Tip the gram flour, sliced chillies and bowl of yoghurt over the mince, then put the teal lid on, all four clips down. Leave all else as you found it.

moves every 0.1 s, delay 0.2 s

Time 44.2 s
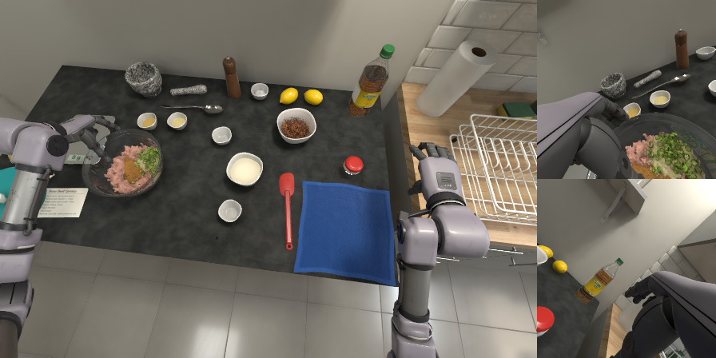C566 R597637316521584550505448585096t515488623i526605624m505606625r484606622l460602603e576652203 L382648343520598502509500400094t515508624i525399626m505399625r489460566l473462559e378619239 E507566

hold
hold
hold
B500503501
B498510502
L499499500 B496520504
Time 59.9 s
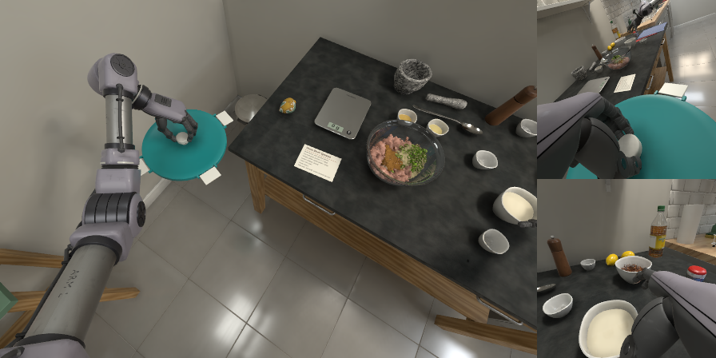C566 R695661292486581558597500525096t515462607i529632604m505633605r481633602l455623584e627609194 L434647348503598483401500485029t515476624i522433625m505431625r488457556l472460550e422615279 E507566

hold
hold
R500500500
R500501501
R499503505
R498507510
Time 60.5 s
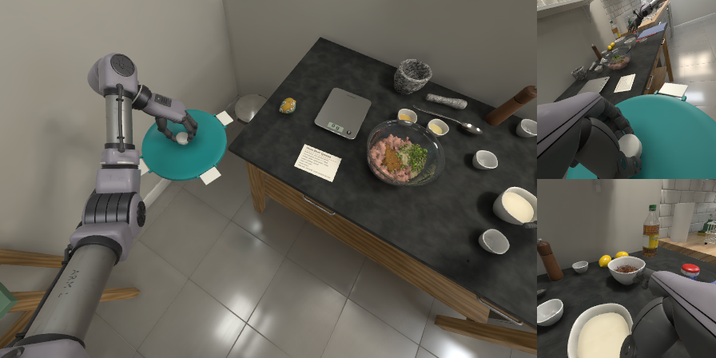C566 R698661291487580559598500521096t515462607i529632604m505633605r481633602l455623584e626610195 L434647348502598483401500485029t515476624i522433625m505431625r488457556l472460550e422615279 E507566

R497513516
R497517519
R497520520
R497520517
R497519514
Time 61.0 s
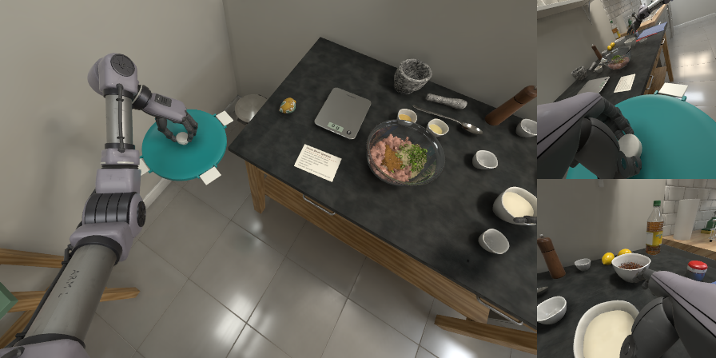C566 R697667298487580559598500522096t515462607i529632604m505633605r481633602l455623584e620618207 L434647348502598483401500485029t515476624i522433625m505431625r488457556l472460550e422615279 E507566

R498516510
R499511506
R499507503
hold
hold
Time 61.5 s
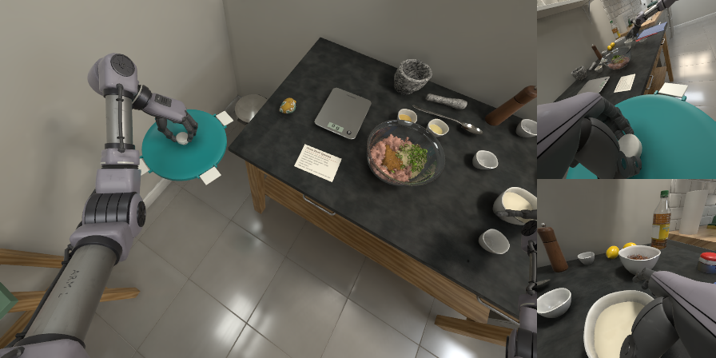C566 R695675303487580559598500522096t515462607i529632604m505633605r481633602l455623584e616621217 L434647348502598483401500485029t515476624i522433625m505431625r488457556l472460550e422615279 E507566

hold
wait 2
R501500500
hold
R501500500
hold
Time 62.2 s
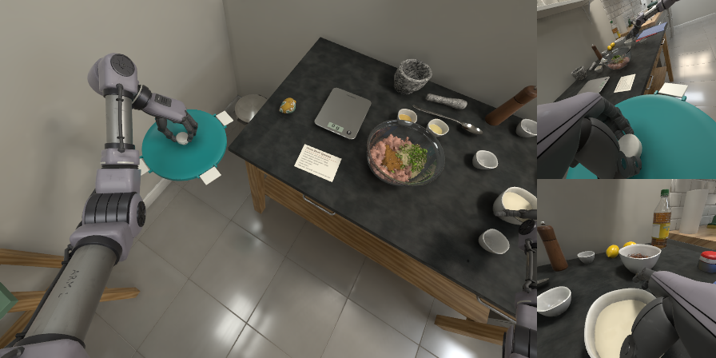C566 R696675303487580559598500522096t515462607i529632604m505633605r481633602l455623584e616621218 L434647348502598483401500485029t515476624i522433625m505431625r488457556l472460550e422615279 E507566

hold
Ri500499501m500499501r500499501l501498503
Rt500503501i499496504m500496504r501495504l501495506
Rt500503502m500495505r501495505l501495506
Rt500505503i499495504m500495504r501495505l501495505
Rt500505504i499495504m500495504r500495504l501495505
Rt500504505i499496504m500495504r501495504l501495504
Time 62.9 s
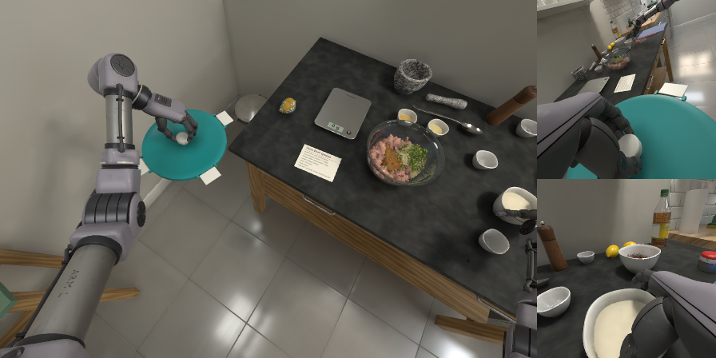C566 R696675303487580559598500521096t515465608i529629608m505630609r481629605l457619590e616621218 L434647348502598483401500485029t515476624i522433625m505431625r488457556l472460550e422615279 E507566

Rt500504505i500497503m500495504r501495504l501496504 Lt502474492i499515495m500515494
Rt500505504i499496504m500495504r500496504l501495504
Rt500505503i499495504m500495504r501495504l501496504
Ri499494504m500495504r501495504l501495503
Rt500499500i499494504m500495504r501494504l501495503
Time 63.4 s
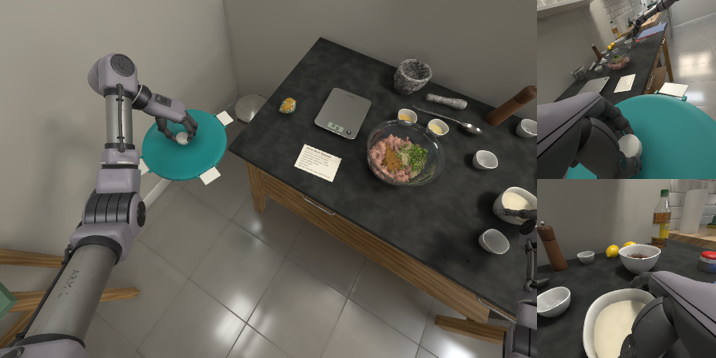C566 R696675303487580559598500521096t515472615i528622614m505621616r482621613l458610597e616621218 L434647348502598483401500485029t515476624i522433625m505431625r488457556l472460550e422615279 E507566

Rt499496497i500499500m500495503r501494504l501494504
Rm500495503r501494503l501495503 Lt504473491i499513496m500514494
Rm500495503r501494503l501496502
Rm500495503r501495503l501496502
Rt500508505i500496502m500498500r500501500l498507495
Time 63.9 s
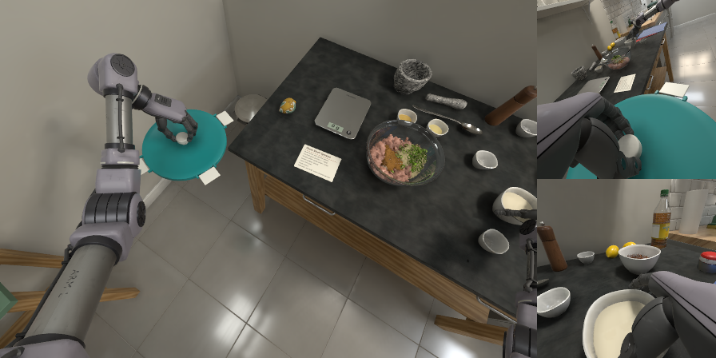C566 R696675303487580559598500521096t515471614i527619616m505614621r483613618l460601604e616621218 L434647348502598483401500485029t515476624i522433625m505431625r488457556l472460550e422615279 E507566

Rt500519510i500490504m500495500r500502499
Rt500530511i499485505m500492500
Rt500526508i499486505m500492501
R499498500t500527507i498477509m500483505r500499501l500499501
R499495500t501531504i498476509m500482505r501495503l501496503
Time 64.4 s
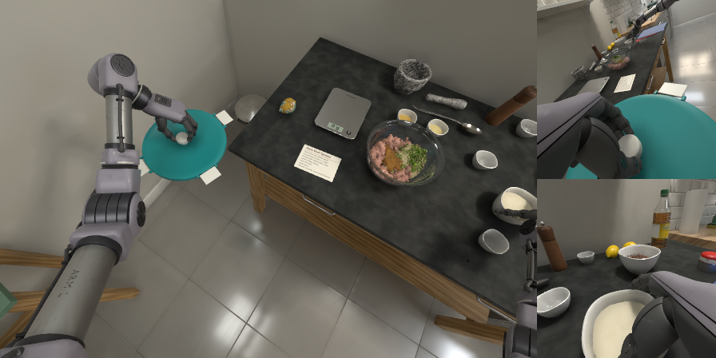C566 R696675303487580559598500521096t515481620i527616617m505611621r483611619l459606600e616620218 L434647348502598483401500485029t516476624i522433625m505432625r488457556l472460550e422615279 E507566

R500488500i498476508r501492502l501494504
R500480501i499478507
R502475501
R502475500
R501479500
